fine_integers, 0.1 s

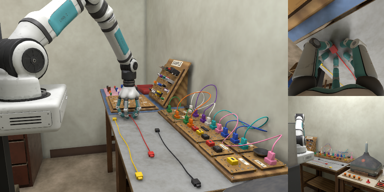R 446 408 19, 0 1 -100, 17 -99 -1, 45, tips 0 -31 147, 29 -9 147, 18 25 147, -18 24 147, -29 -9 147. Base. Camera 237 -723 373, 24 95 -22, 97 -25 0
44609,40808,1854,-31217,-2608,61,4526,0,-3069,14668,2916,-929,14699,1797,2514,14696,-1782,2449,14678,-2930,-907,14676,0,0,0

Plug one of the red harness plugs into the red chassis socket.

44573,40792,1665,-31214,-2606,52,4534,0,-3137,14648,2946,-947,14720,1793,2506,14701,-1829,2486,14652,-2953,-948,14687,2,7,0
